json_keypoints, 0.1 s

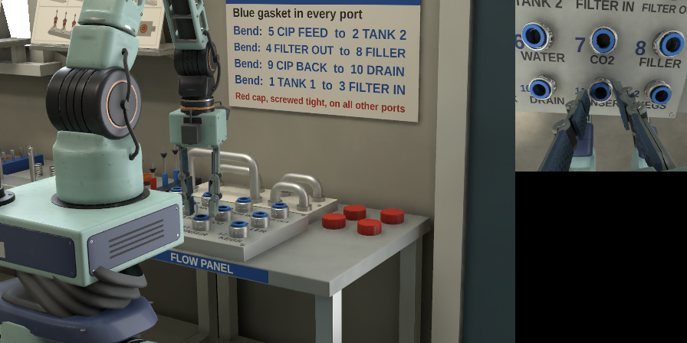R 368 70 79, 0 0 -100, 31 -95 0, 36. Base. Camera -890 -911 527, 81 54 -24, 55 -83 -2
{"arm": {"points": [368.5, 69.7, 198.7, 359.3, 96.3, 78.8, 376.6, 43.0, 78.7]}, "base": [0.0, 0.0, 0.000]}

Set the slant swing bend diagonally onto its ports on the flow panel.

{"arm": {"points": [368.0, 69.0, 210.7, 358.2, 97.0, 90.8, 376.4, 40.9, 90.7]}}
